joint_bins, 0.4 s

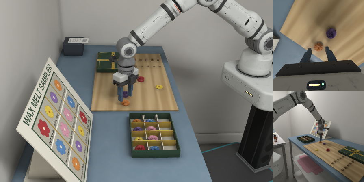R joints 6 52 78 0 50 59, 700 -67 51, -1 0 -100, -90 -43 1, 48. Torso joints 534. Base. Camera 1108 925 721, -36 -78 -51, -92 40 4

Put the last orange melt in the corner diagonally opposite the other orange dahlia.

128 134 128 128 122 128 112 128 128 128 128
